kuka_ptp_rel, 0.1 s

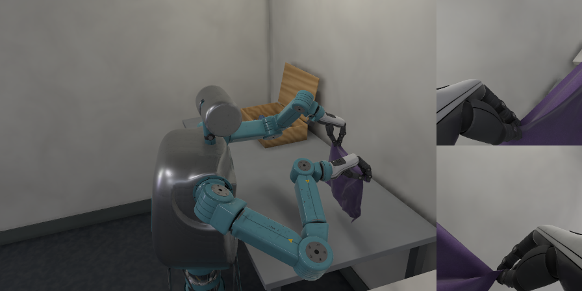R joints 73 34 -59 129 -2 -89 64, 579 -119 316, 74 0 -67, 67 1 74, 0, tips 14 42 124, 21 50 125, 2 46 125. L joints 86 25 -45 105 40 -106 49, 580 135 317, 17 0 -99, -99 3 -17, 0, tips 15 -40 126, 21 -51 126, 2 -49 125. Torso joints 260. Base. Camera 89 -1090 963, 2 90 -44, 99 -6 -8

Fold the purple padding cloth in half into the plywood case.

L: GRIP(0.1)
